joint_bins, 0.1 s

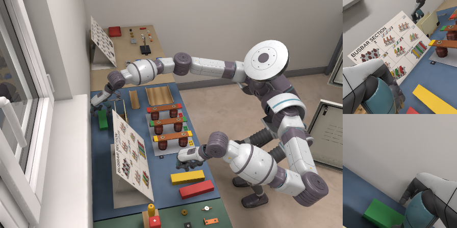R joints 138 16 -100 40 86 -59 25, 1104 -149 74, 0 -1 -100, 100 3 0, 35, tips 22 20 153, 22 96 154, 9 54 93. L joints 130 76 -69 105 94 -76 5, 718 429 166, 0 0 -100, -91 42 0, 0, tips 30 -55 100, 26 -59 154, 8 -55 93. Torso joints 247. Base. Camera 987 1242 1262, -17 -73 -66, -98 21 2

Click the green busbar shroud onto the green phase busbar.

128 128 126 128 130 129 128 74 128 128 128 128 128 128 128 128 128 128 128 128 128 128 128 128 0 128 128 128 128 128 128 128 128 128 128 128 128 128
